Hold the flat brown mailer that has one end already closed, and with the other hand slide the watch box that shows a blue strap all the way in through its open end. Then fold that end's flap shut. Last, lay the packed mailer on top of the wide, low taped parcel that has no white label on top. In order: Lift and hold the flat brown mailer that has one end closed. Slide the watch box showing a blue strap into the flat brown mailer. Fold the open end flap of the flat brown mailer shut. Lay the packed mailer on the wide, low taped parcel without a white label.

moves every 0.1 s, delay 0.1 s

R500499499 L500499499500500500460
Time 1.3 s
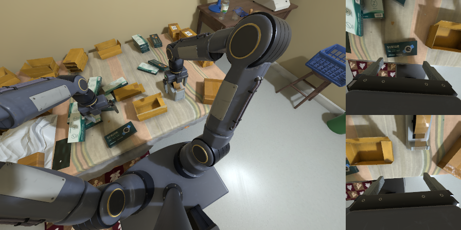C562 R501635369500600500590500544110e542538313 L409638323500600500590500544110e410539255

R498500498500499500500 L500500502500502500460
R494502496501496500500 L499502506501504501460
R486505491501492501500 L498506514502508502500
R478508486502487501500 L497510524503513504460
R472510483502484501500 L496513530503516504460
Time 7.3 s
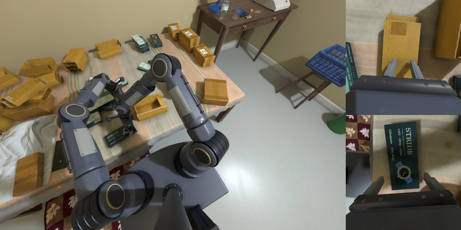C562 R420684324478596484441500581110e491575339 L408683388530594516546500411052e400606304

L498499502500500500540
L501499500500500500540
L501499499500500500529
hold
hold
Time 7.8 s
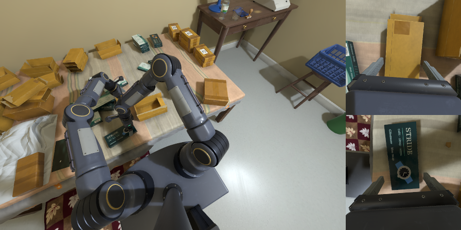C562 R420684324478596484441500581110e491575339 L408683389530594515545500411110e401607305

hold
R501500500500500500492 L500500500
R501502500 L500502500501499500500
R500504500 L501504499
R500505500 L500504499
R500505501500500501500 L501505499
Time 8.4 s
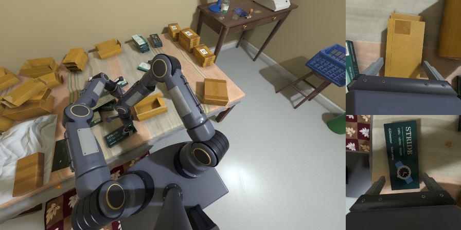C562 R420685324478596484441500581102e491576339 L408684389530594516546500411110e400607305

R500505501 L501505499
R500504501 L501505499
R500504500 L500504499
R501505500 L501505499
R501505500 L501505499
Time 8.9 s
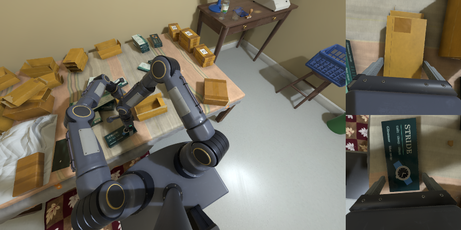C562 R420687325477596484441500581102e491578340 L408687389530594516546500411110e401609305

R501505500 L501504499
R501505499 L500504499
R501505499 L500505499
R500504499 L501505499
R500505500 L501504499
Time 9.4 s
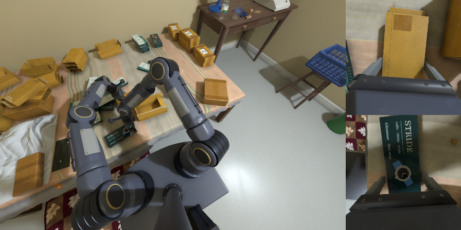C562 R420690325477596484441500581102e490580340 L407690389530594516546500411110e401611305

R500505500
R501504499
hold
hold
R500499500
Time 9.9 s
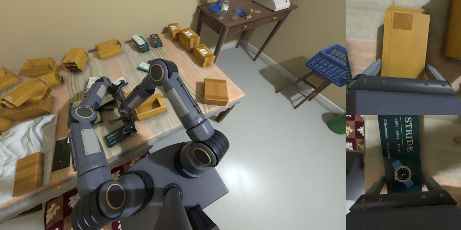C562 R420693325477596484441500581102e489581340 L408691389530594516546500411110e401612305

hold
R500499500499500500497 L501499499500500500497
hold
R501499500500500500500
R501499499501500500497 L500499499500500500497
R501499499500500500497
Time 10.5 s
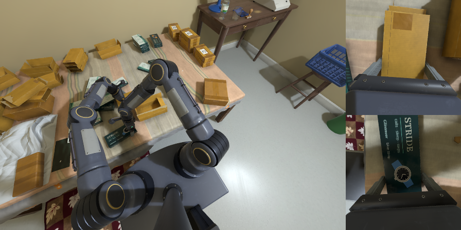C562 R420693325478596483441500581098e489582341 L408691389530594516546500411106e401612305

L501499499500500500497
R500500500500500500497
hold
R500499500500500500497
hold
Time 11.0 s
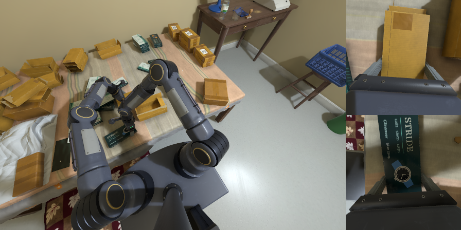C562 R420693325478596483441500581092e489582341 L408691389530594516546500411106e401612305

R501499499500500500497
hold
R501495499
R501488500
R503476499500502501500
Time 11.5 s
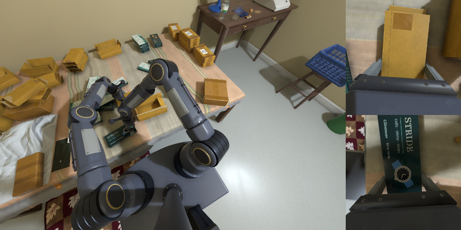C562 R420692325478596483441501581092e489581341 L408691389530594516546500411106e401612305

R506464499500504501500
R511455501500507500500
R517451503500509500500
R524451505500510500500
R530457508500510500500
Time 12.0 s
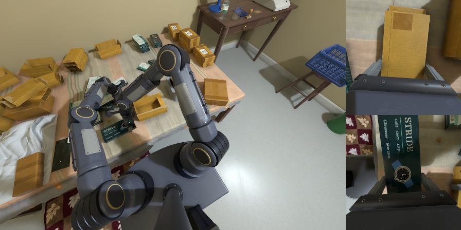C562 R425671326475596486450500587092e498567337 L408691389531594516546500411106e401612305

R537464512500511500500
R543471515500511500500
R546478517499511500500
R547484518500510500500
R549488518500510500500 L500498499
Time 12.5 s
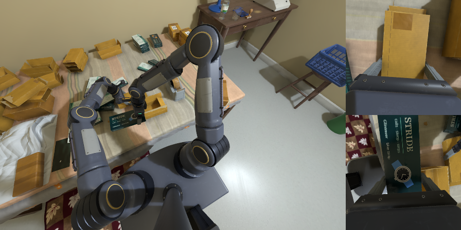C562 R446655333473596491468500595092e520551332 L408691389531594516546500411106e401612305

R549489518500511499500 L500496499
R551490520500511499500 L501488498500501500500
R550490519500510500500 L502476496500503500500
R550490519500510500500 L502464493500506500500
R551490520500511500500 L503454488500511500500
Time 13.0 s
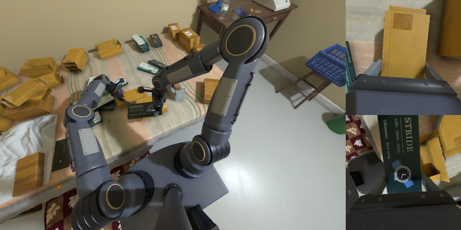C562 R472650343472596496486500599092e542544323 L408685388531594515544500410106e400609305

R548490521500511500500 L505450483500515500500e490469487
R543490520500510500500 L507452478500516500500
R534491518500509500500 L508457473500516500500
R523493515500507500500 L510459467500517500500
R513495510500504499500 L511462463500517500500
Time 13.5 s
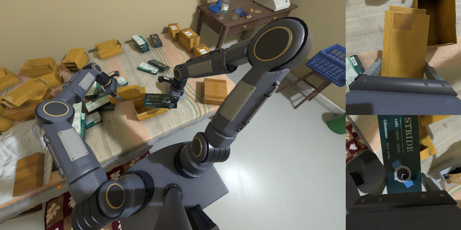C562 R494646354472596501504500600092e555540312 L411661378533594507518501402106e395592298

L512466461499517499500
L511473464499514499500
L508483474500510500500
R500499499 L505490484500506500500
hold
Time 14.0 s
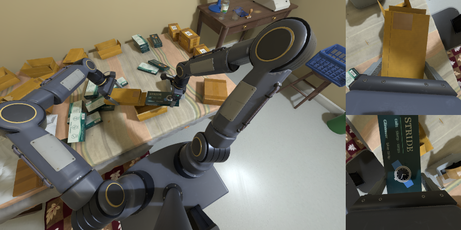C562 R496645356473596502506500600092e555540311 L416647362534594499494501400106e389576286

hold
hold
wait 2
R499499499
L499500499
hold
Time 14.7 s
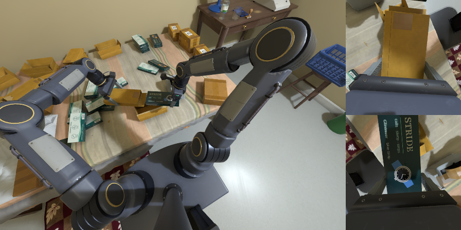C562 R496645355473596502506500600092e555540311 L416647361534594498493500400106e389575286

R500499499
hold
L501499499
R496500499500500501500
R490501499
R483503500
